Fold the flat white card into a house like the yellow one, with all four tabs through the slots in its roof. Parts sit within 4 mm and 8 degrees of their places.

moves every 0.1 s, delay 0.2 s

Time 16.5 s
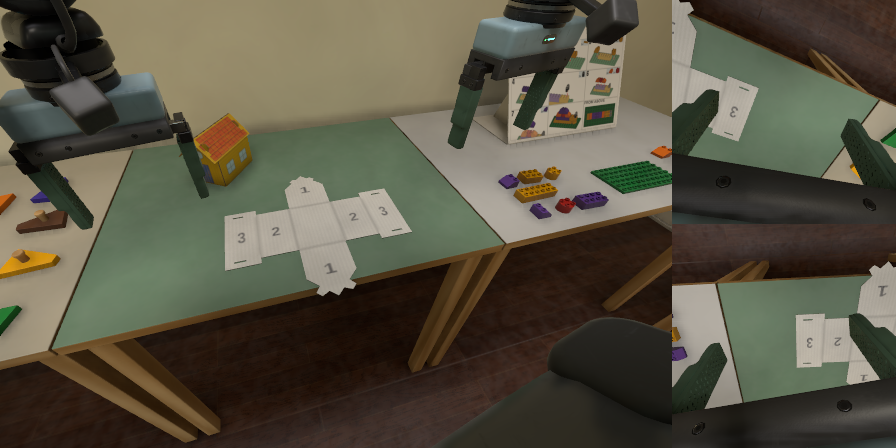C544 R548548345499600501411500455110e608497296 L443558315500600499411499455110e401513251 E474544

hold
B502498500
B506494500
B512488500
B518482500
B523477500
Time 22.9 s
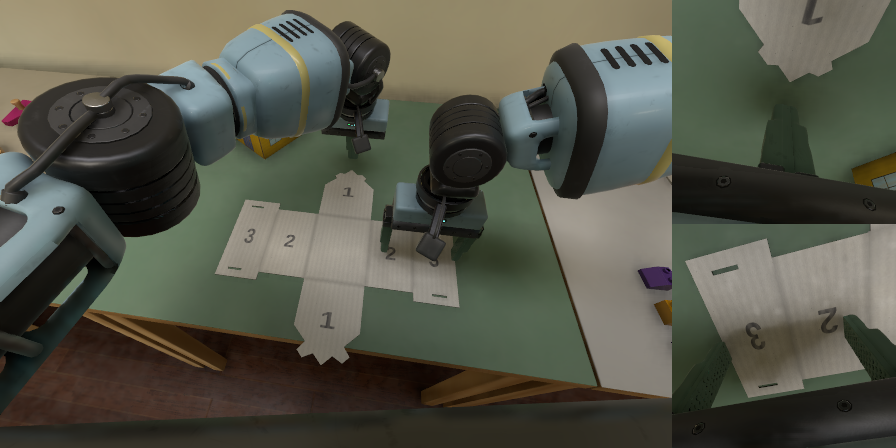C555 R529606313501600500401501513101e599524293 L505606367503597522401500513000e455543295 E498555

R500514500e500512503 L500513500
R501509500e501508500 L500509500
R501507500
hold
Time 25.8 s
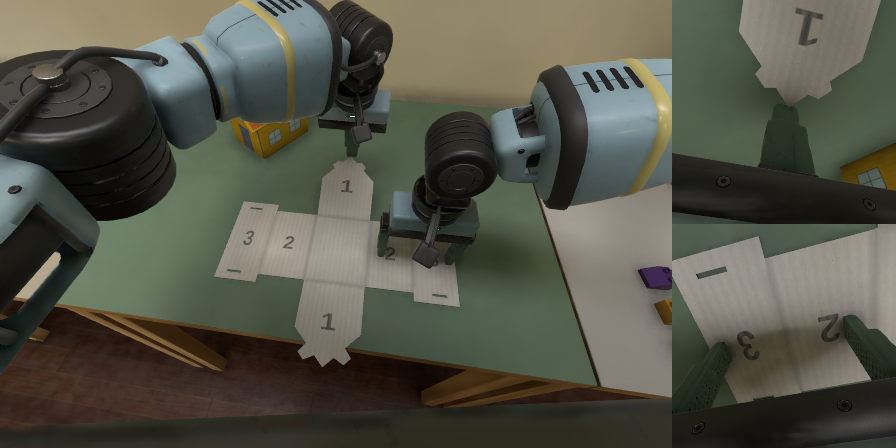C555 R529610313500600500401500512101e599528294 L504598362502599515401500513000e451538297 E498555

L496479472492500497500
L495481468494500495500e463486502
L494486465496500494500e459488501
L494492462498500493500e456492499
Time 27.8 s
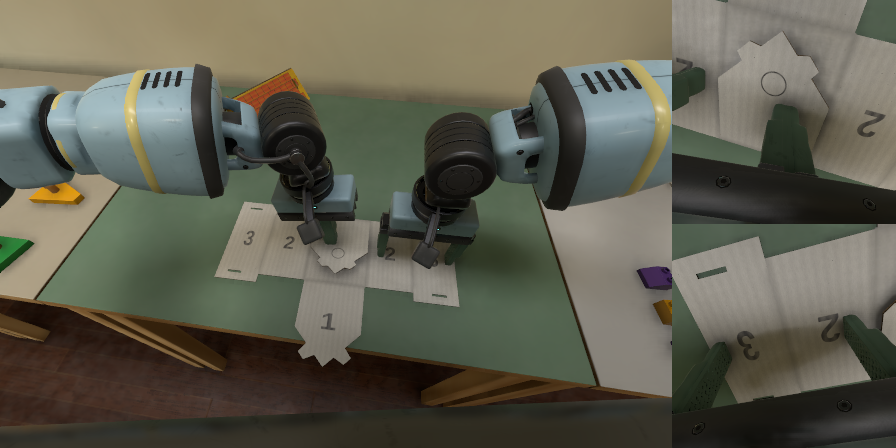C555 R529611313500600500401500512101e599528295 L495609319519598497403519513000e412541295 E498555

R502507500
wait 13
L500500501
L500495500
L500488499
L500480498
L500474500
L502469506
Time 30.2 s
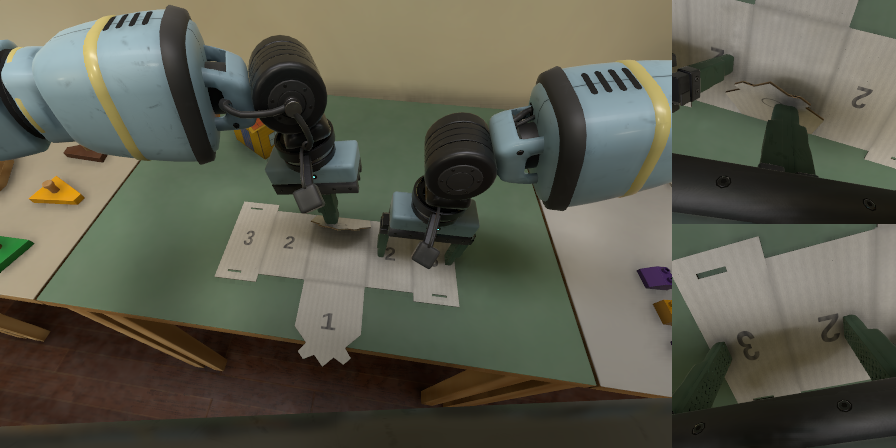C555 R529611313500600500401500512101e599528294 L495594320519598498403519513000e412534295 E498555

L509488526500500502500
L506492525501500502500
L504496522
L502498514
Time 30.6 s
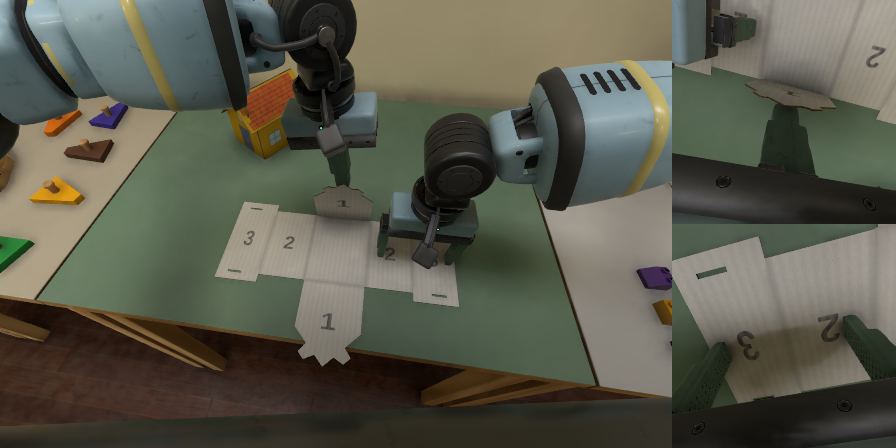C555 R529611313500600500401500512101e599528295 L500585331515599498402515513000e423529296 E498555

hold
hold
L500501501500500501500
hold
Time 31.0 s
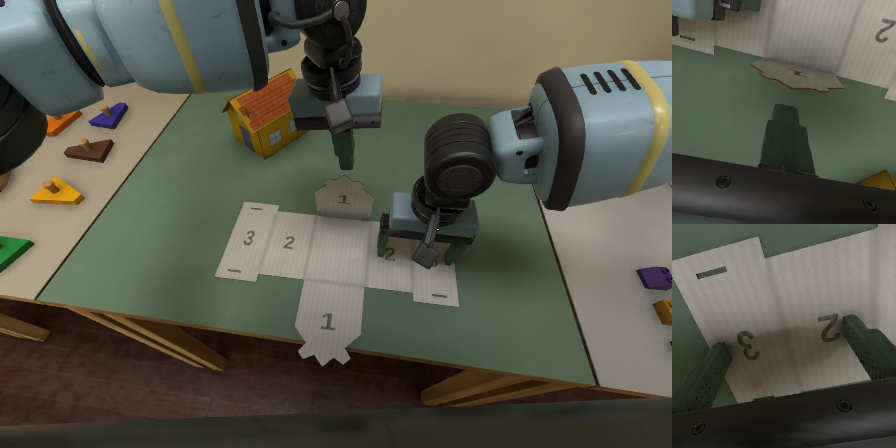C555 R529611313500600500401500512101e599528294 L501584337514599498402514513000e427529297 E498555

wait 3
L500501501
hold
hold
L496492499500499500500
L491484494
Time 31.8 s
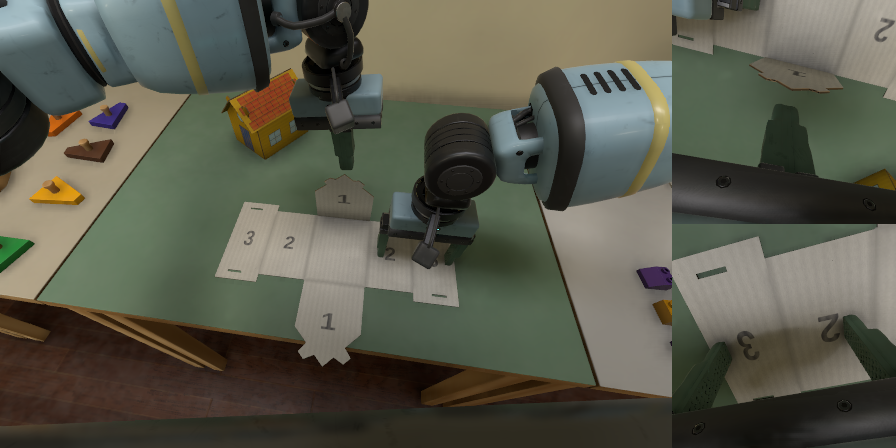C555 R529611313500600500401500512101e599528295 L501584337513599498402513513000e428529297 E498555

L485485480
L481493466
L483501459
L487507456500499501500e473494492
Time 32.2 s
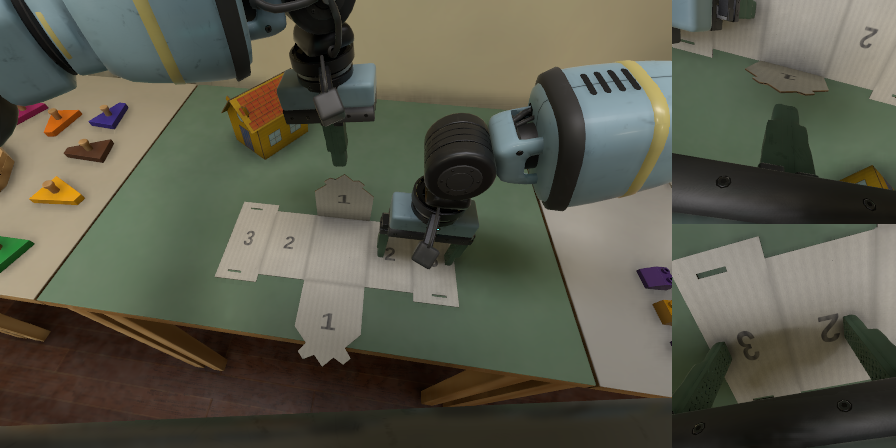C555 R529611313500600500401499512101e599528294 L497579333513599499402513512000e422526296 E498555

L491511454e480494493
L493513454499500502500
L494515454
L494514455500500502500
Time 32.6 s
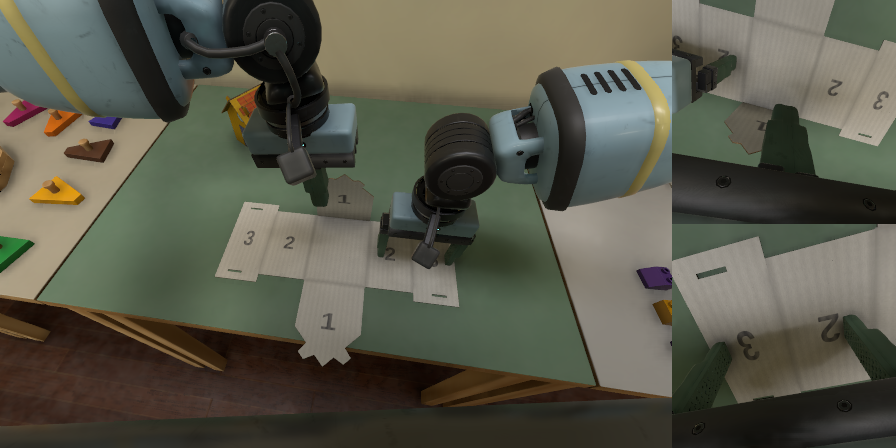C555 R529611313500600500401499512101e599528295 L491581313513599500401513512000e410524292 E498555

L495516455500500503500
L497517456499500503500e504499501
L500522458498500503500
L503525461498501504500
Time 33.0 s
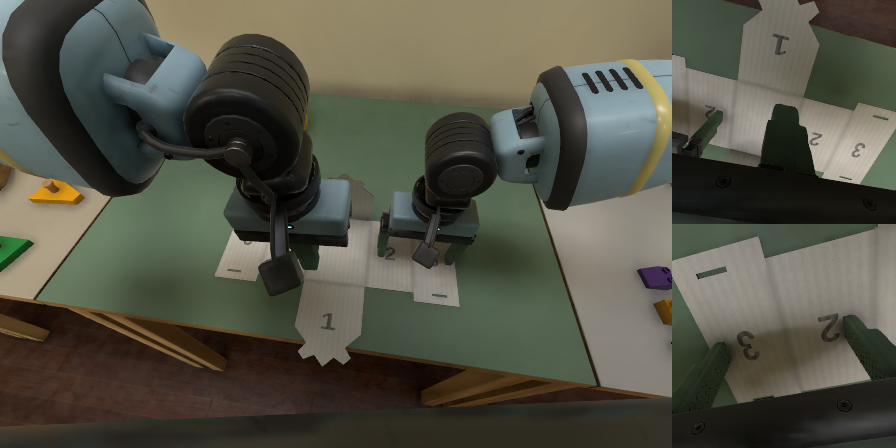C555 R529610313500600500401500512101e599528294 L489587293509600500401509512000e406524291 E498555

L506528462497501505500
L506528463497500505500
L505526471499500503500
L503523481501500502500
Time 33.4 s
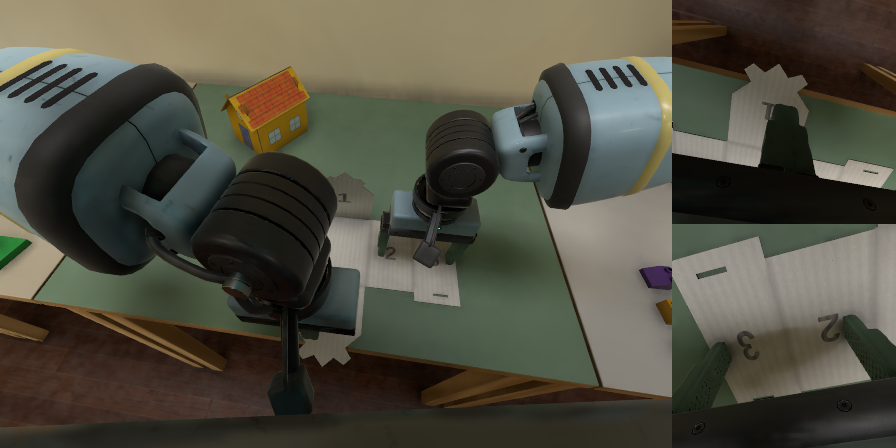C555 R529610313500600500401500512101e599528294 L490597275503600497401503512000e414526294 E498555

L502520490502500501500e515506503
L501518497503500500500
L500517500
L500516501
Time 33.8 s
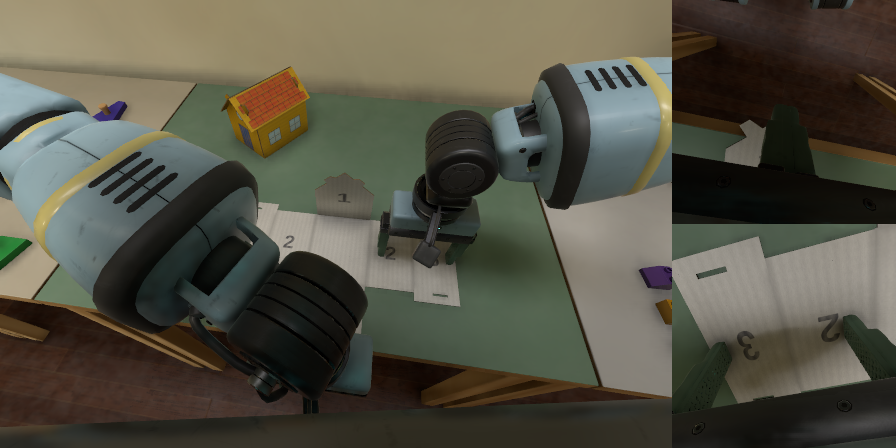C555 R529610313500600500401500512101e599528294 L491608265499600498401499512000e423532297 E498555

L500510501
hold
hold
hold
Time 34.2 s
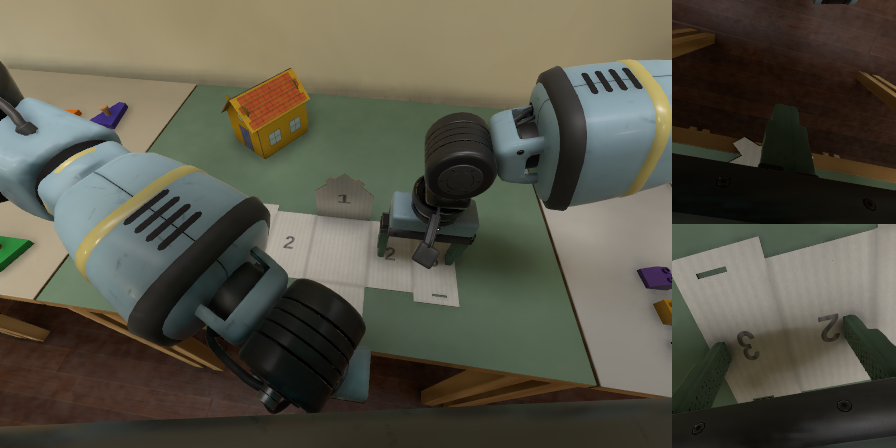C555 R529611313500600500401500512101e599528294 L491614265499600500401499512000e425536297 E498555

hold
L501500505
L502499509
L501498508
L501496505
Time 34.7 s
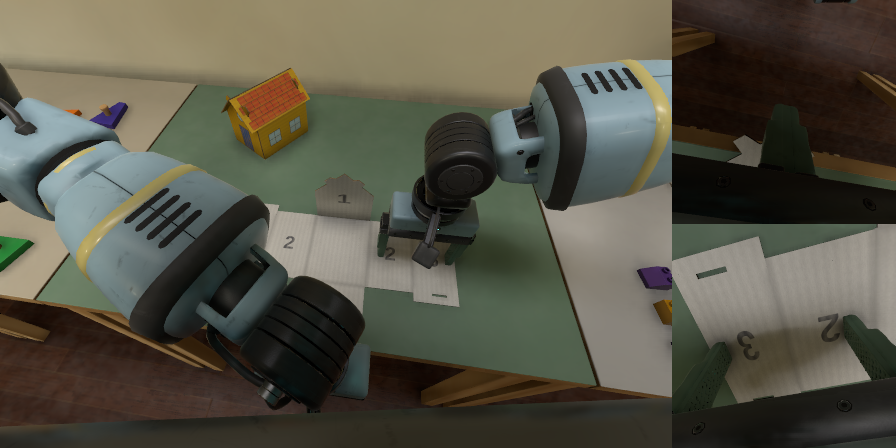C555 R529611313500600500401500512101e599528294 L491614266499600500401499512000e425536297 E498555

R502507499 L501492504
L501487504
L501484504
L501483505501500499500
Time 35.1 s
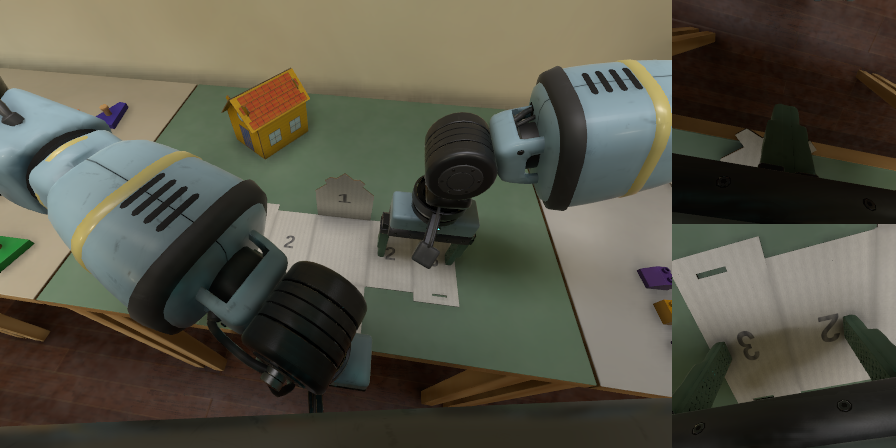C555 R529611313500600501401500513101e599528294 L492611268499600499401499512000e424534297 E498555

L501482506
L501479508
L502476512
L502474515e493483496
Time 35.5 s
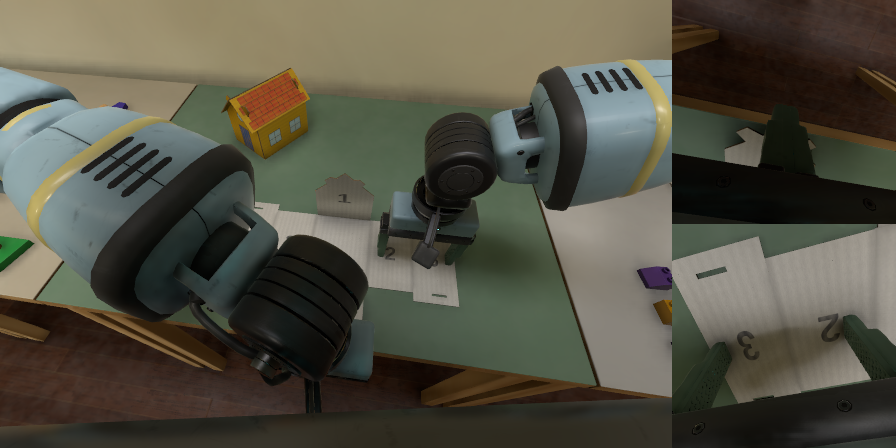C555 R529611313500600501401500513101e599528294 L492604269500600500401500512000e422530296 E498555

L503473520e493482495
L503474524500500498500
L503478529500500496500
L504480535500500494500
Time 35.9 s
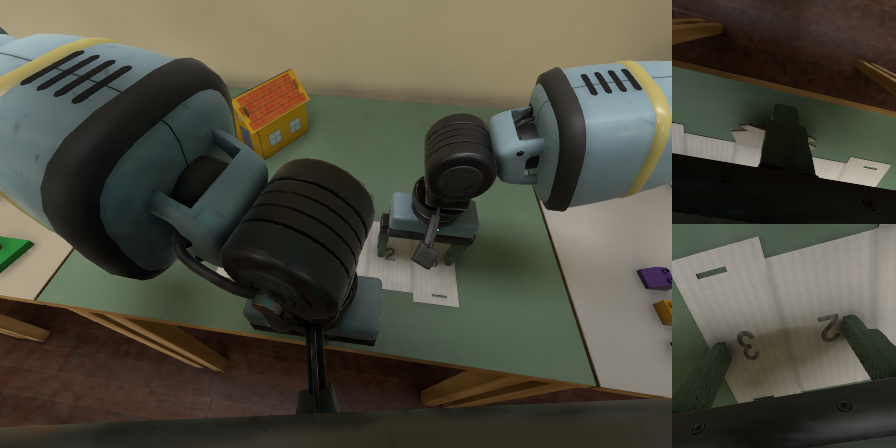C555 R529610313500600501401500513101e599528294 L493592276501600500401501512000e419522295 E498555

L505487538499500493500
L506493540499500493500e489508499
L505501540499500494500e493509500
L504509541500500495500e495511501
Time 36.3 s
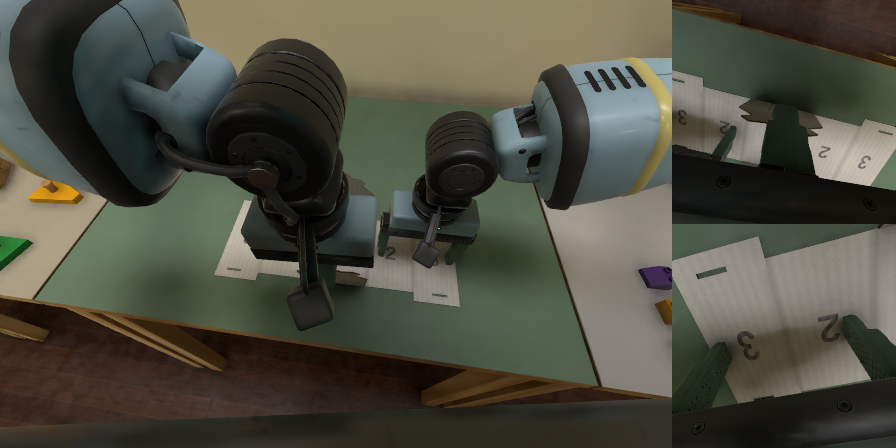C555 R529610313500600501401500513101e599528294 L495584291510600499401510512000e412522293 E498555

L500517538500500496500
L498520535500500496500
L496526528
L497529521
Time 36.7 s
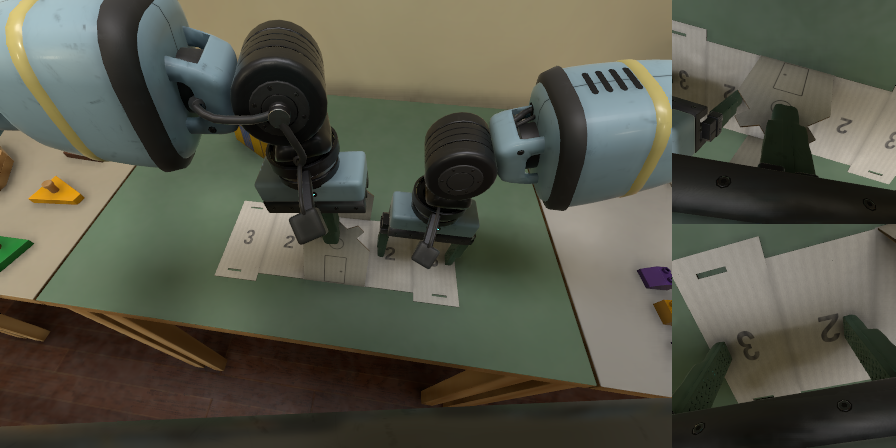C555 R529610313500600501401500513101e599528294 L495589308517598498402517512000e410528293 E498555

L499529513
L500527506
L500524501
L500520498
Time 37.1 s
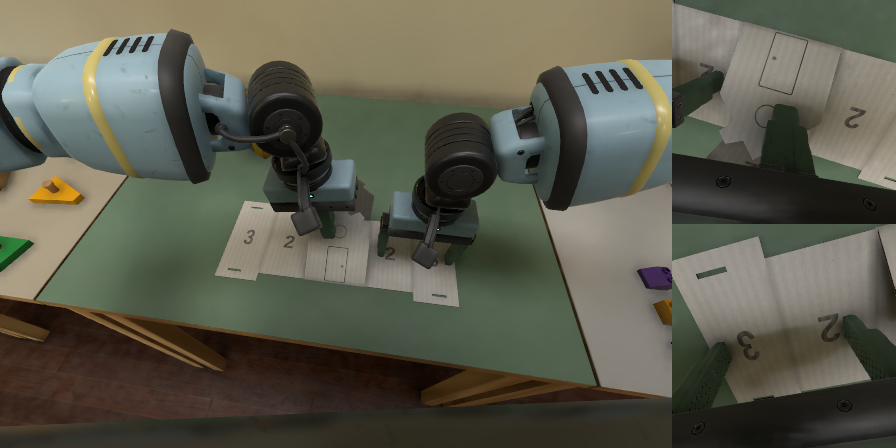C555 R529611313500600500401500513101e599528294 L494601316518598497402518512000e410536294 E498555

L500515497
L500510498
L500506499
hold
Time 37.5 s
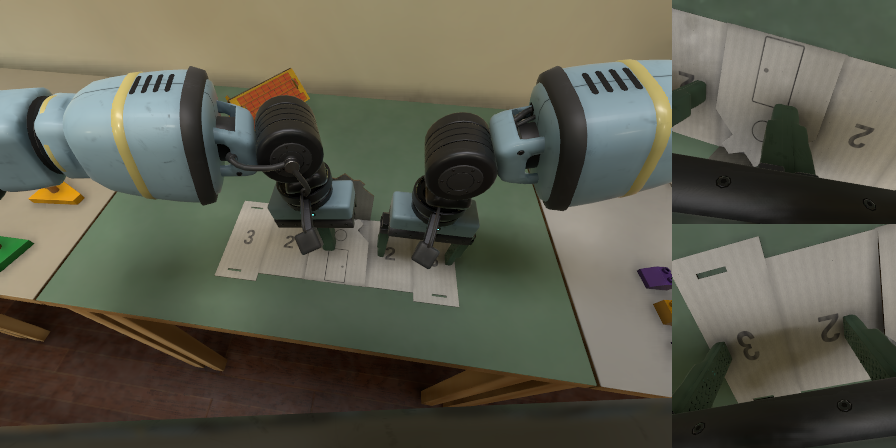C555 R529611313500600501401500513101e599528294 L494609315518598498402518512000e411541294 E498555

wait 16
L500501500
L500496501
L500489503e500491500
L501479503e500487500
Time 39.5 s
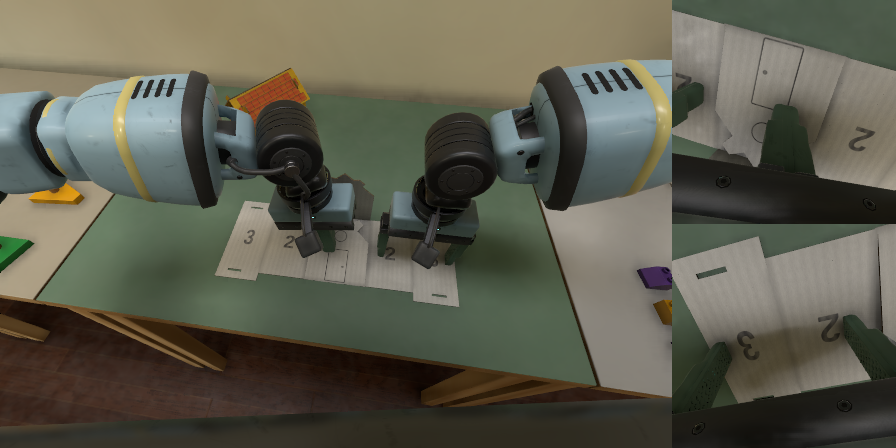C555 R529611313500600501401500513101e599528294 L494609315518598498402518512000e410542294 E498555

L501473501e498485499
L501469495e496484498
L501468488e495480497
L503472480500500501500
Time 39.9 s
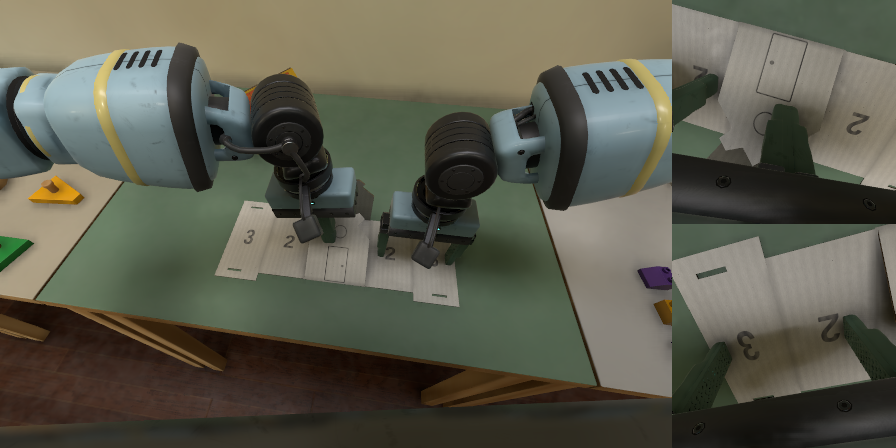C555 R529610313500600501401500513101e599528294 L494601315518598498402518512000e410537294 E498555

L504476475500500502500
L503482474500500503500
L502487475500500503500
L500492476
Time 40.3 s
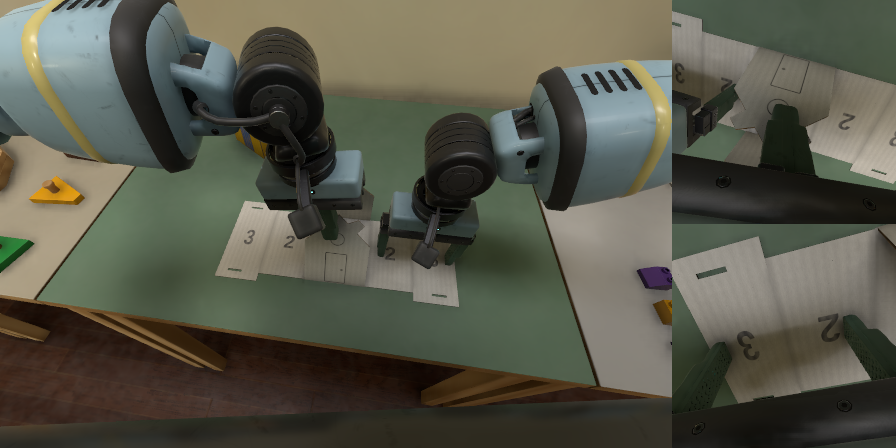C555 R529611313500600501401500513101e599528294 L495589307517599498402517512000e410529293 E498555

L498496479500500501500
L498498487
hold
hold
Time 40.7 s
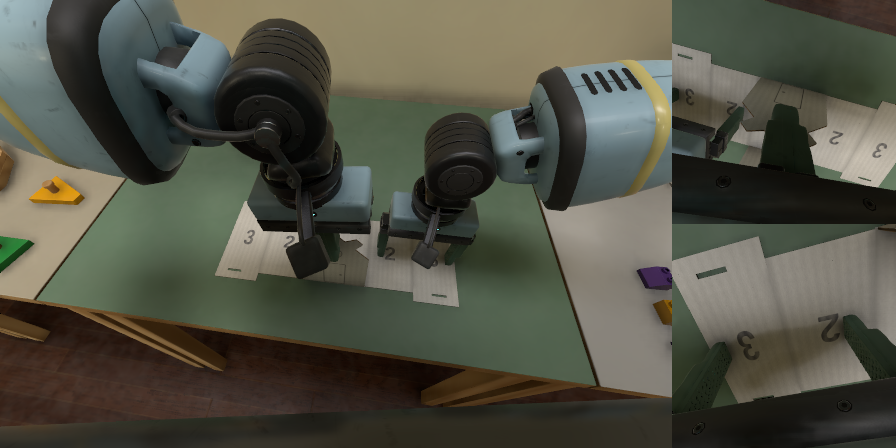C555 R529611313500600501401500513101e599528294 L495584297514599499402514512000e410525293 E498555

hold
L500501498
L499499496
L499493497
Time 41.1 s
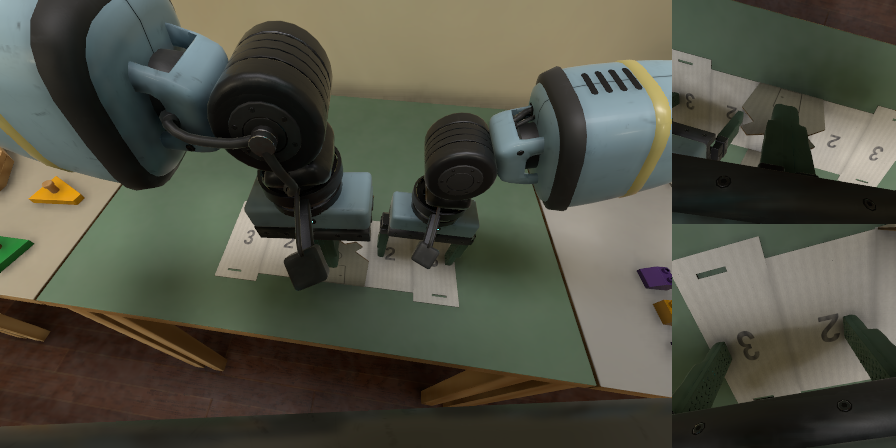C555 R529611313500600501401500513101e599528294 L495584295514599499402514512000e410525293 E498555

L500488501
L502486510
L503488519e506494500
L504494526e507496501
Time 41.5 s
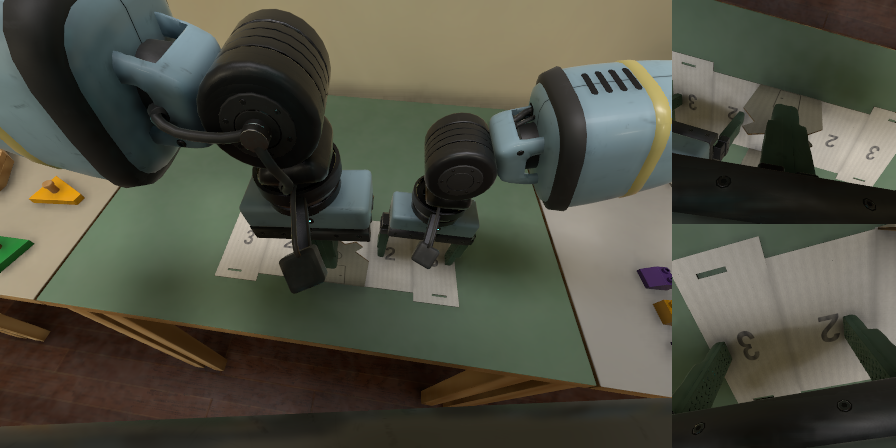C555 R529611313500600501401500513101e599528294 L495581294514599499402514512000e410523292 E498555

L504502528
L503510521
L502516510
L501514503
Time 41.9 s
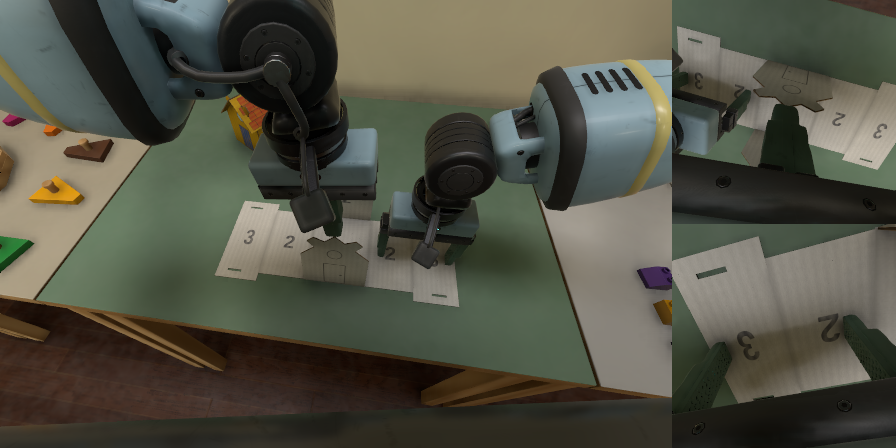C555 R529611313500600501401500513101e599528294 L496579304514599499402514512000e412522293 E498555

L500511500500501500500
L499506498
L499502495
L499500493
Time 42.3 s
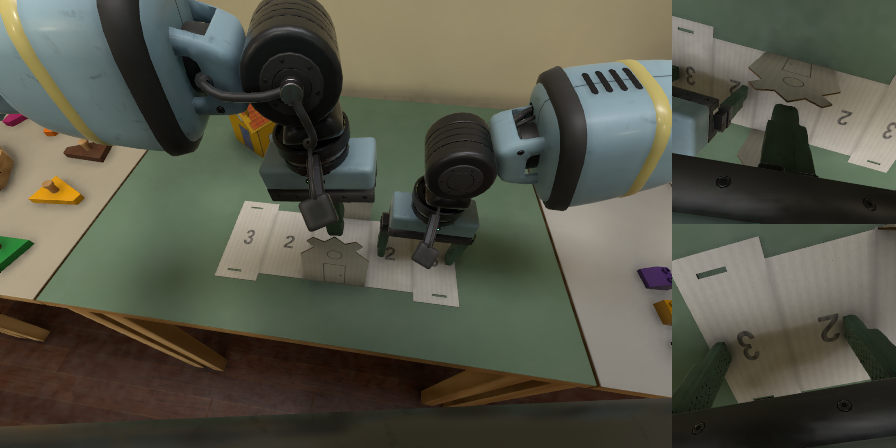C555 R529611313500600501401500513101e599528294 L497584306514599498402514513000e413526294 E498555

L500500494
L500500497
hold
hold
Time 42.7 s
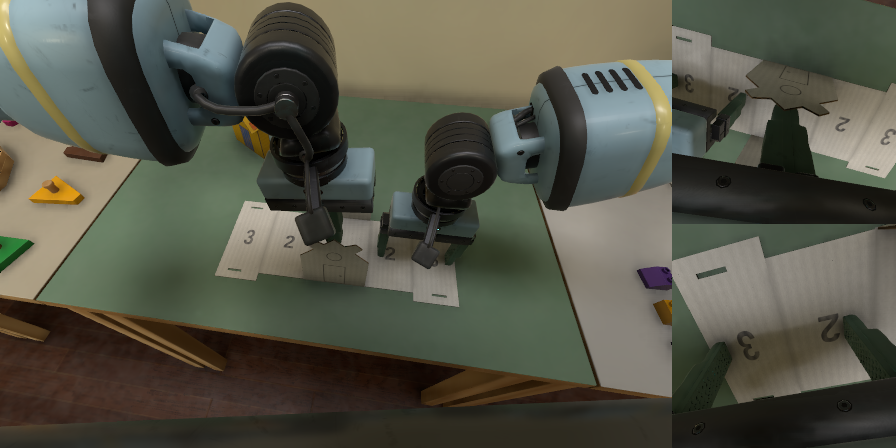C555 R529611313500600501401500513101e599528294 L496585304514599498402514513000e412526293 E498555

L500501500
L500501499
hold
hold
hold
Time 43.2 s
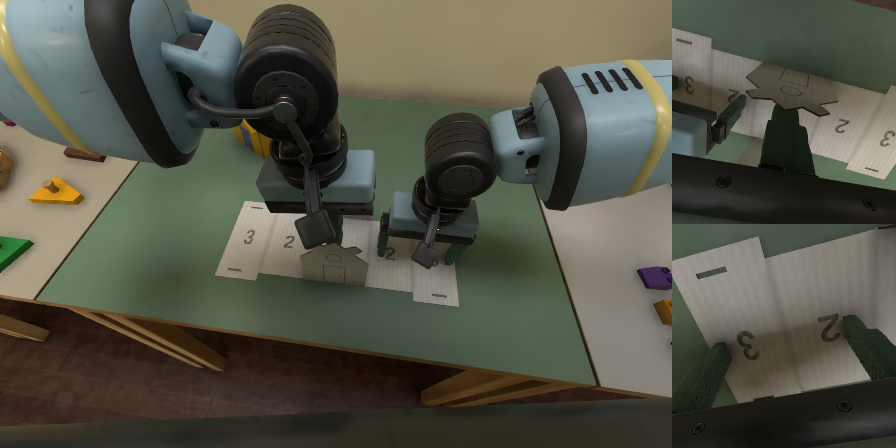C555 R529611313500600501401500513101e599528294 L496585303514599498402514513000e412526293 E498555

L501500507
L502500515
L503500524
L504500529
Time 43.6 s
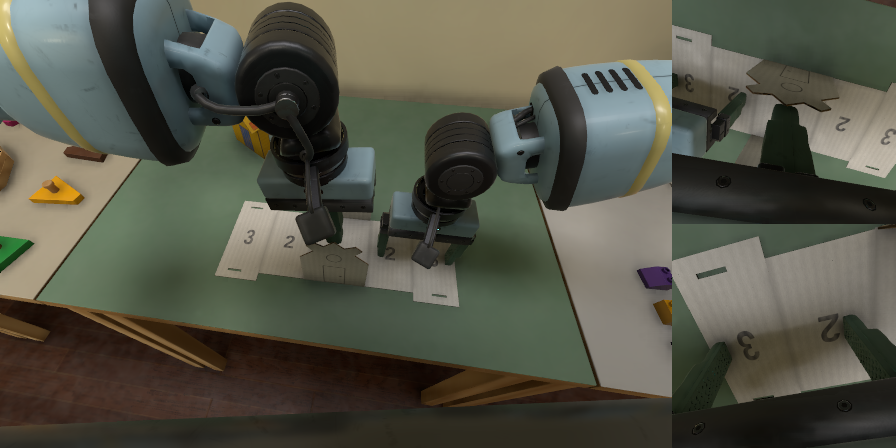C555 R529611313500600501401500513101e599528294 L496585305514599498402514513000e412526293 E498555

L505500532
L504500532e512501503
L504500527e511498502
L503500522e510500502
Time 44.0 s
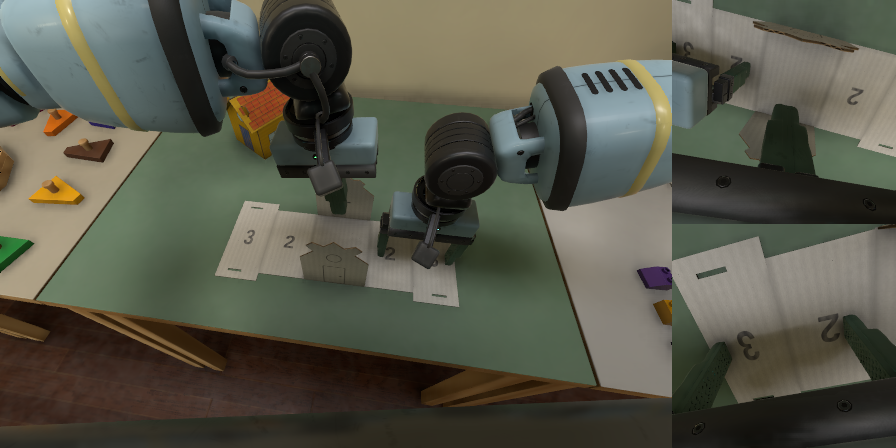C555 R529611313500600500401500513101e599528294 L498585318514599498402514513000e416528295 E498555

L502501516
L502501512
L502500508
L501500507
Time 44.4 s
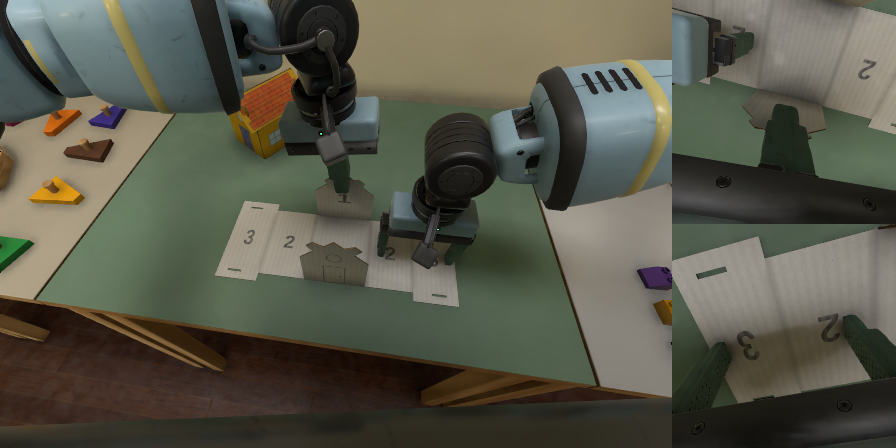C555 R529611313500600500401500513101e599528294 L499585326514599498402514513000e420528296 E498555

L500500506
L501501506
hold
hold
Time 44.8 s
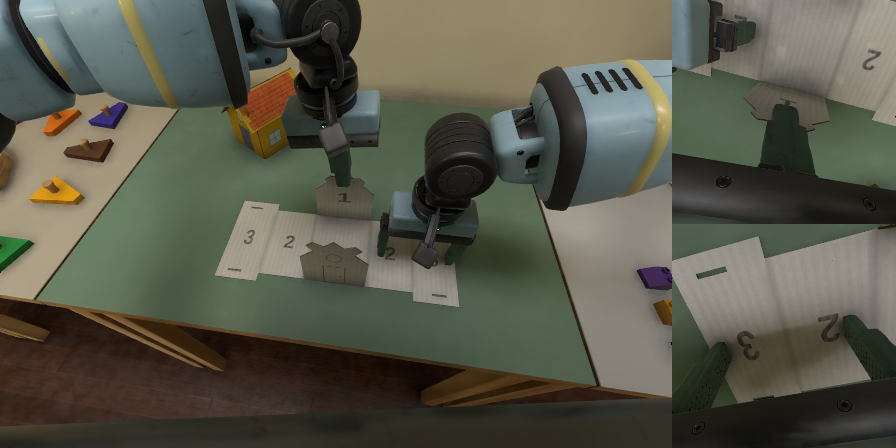C555 R529611313500600501401500513101e599528294 L499584329514599498402514513000e422528296 E498555

hold
L500500501
L500500502
hold
hold
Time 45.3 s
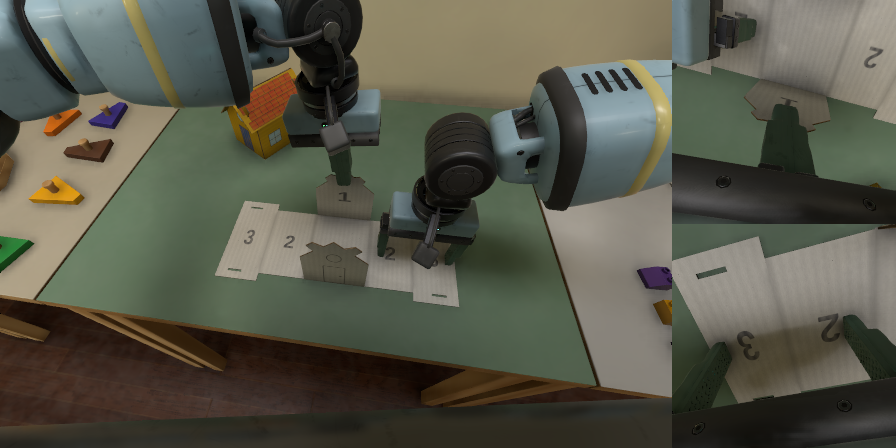C555 R529611313500600501401500513101e599528294 L500585329514599498402514513000e422529296 E498555

hold
R502498499 L500500498
R502490499499499498482 L497501495500498500500
R503488500500492499500 L487501496499492501500
R505491499500485500473 L476501499498485502500
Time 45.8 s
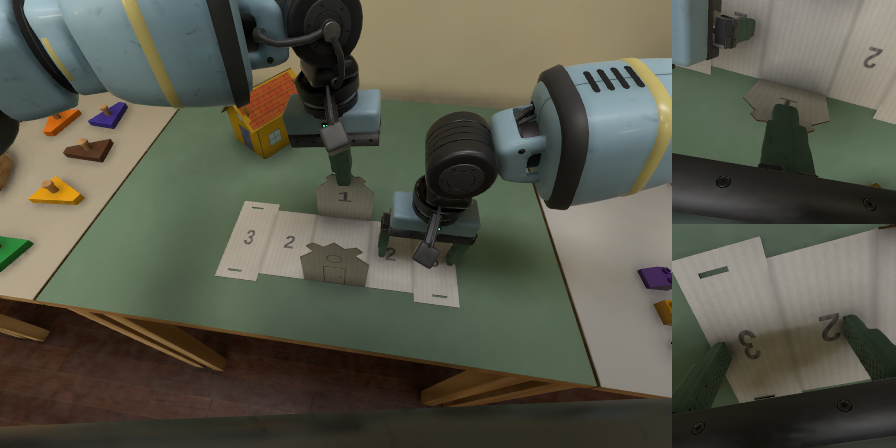C555 R529610313500600500401500513099e599528294 L499585329514599498402514513000e422529296 E498555

R506494499500483500500 L471502501498482502500
R506494500500482500478e507500496 L471502501498482502500
R506495500500482500500e507501496 L471502500498482502500
R506495499499482500481e507500496 L472503500498482502500
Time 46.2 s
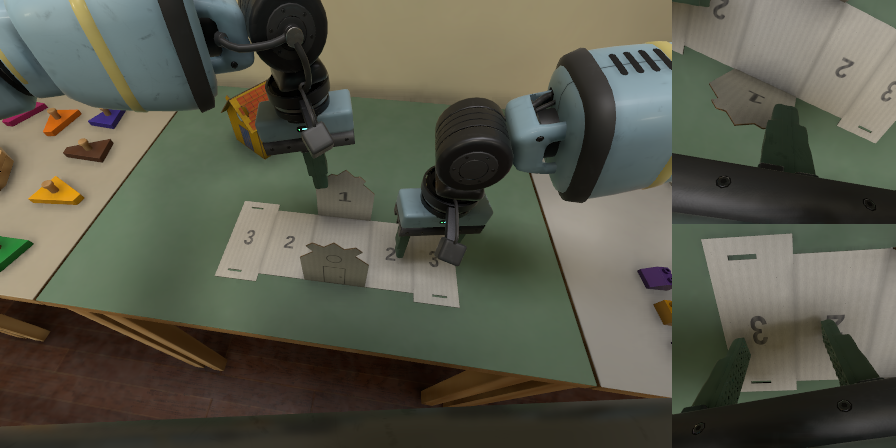C555 R531606313501600500400501491058e601525293 L489585328512599499401512490000e415528294 E498555

R506495499499482500500 L473504499498482502500
R507495499500482500486 L475505499499482502500
R507496499500482500500 L476507499499482502500e483496492
R507496499500482500491 L478508498499482501500
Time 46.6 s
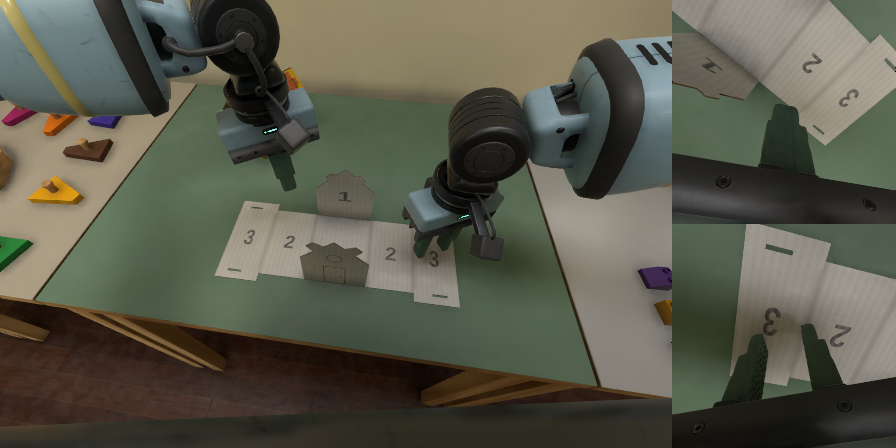C555 R534603312500600500407500464025e604525291 L477586328509600499407508463000e405527291 E498555

R508497499500482500500 L480509498499482501500
R508498499500482500497 L481510498499482501500
R508498499500481501500e509503494 L482510498499482502500
R509499499500481501495e509505494 L482511497499482502500
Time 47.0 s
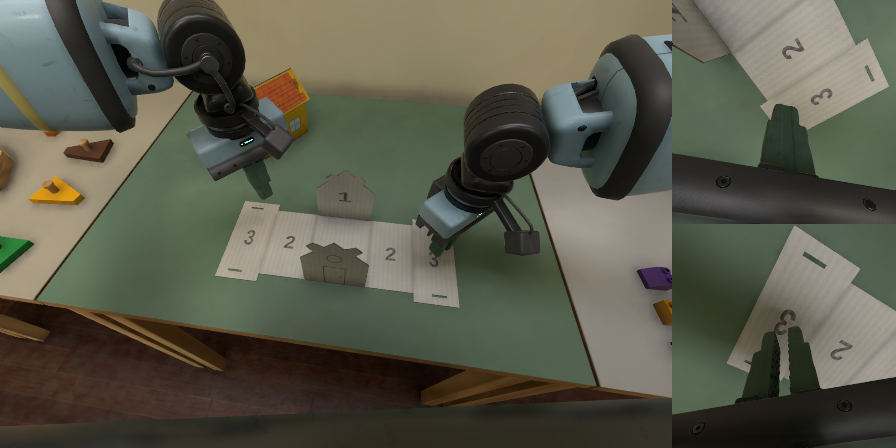C555 R537602312500600500420501440004e607524289 L468590327507600500421506439000e398527288 E498555

R510500499500482500500e509504494 L482511497499482501500
R510499499500482500500 L482511497499482501500
R510500498499482500500 L482511497499482502500
R510501498499482500500 L482510497500482502500
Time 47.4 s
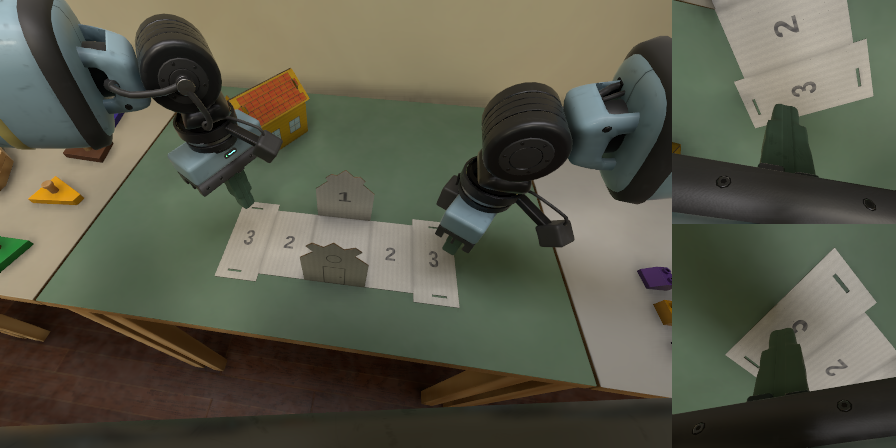C555 R541601312500600500440500420000e611525286 L459595326505600501441503419000e392528285 E498555

R510502498500482500500 L482511497499482501500
R510503499500482500500 L482512497499482501500
R511505499500482500500 L482514497499482502500e491503494
R510507499500483500500 L483517497499483502500e491504494
